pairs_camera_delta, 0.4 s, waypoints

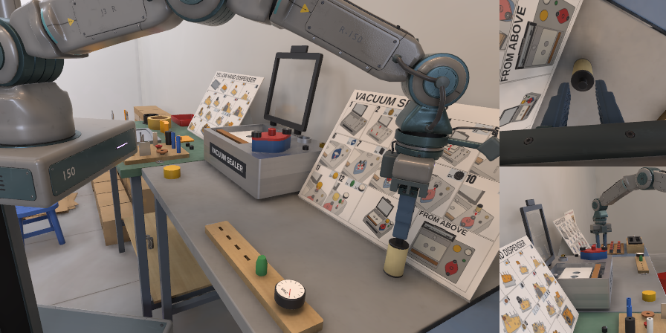R 243 93 517, -3 95 32, -52 26 -82, 29. Camera 337, 3 -95 -32

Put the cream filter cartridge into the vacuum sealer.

position x=-1 y=+13 z=+5 rotation rx=-0.1 ry=+0.0 rz=-0.1
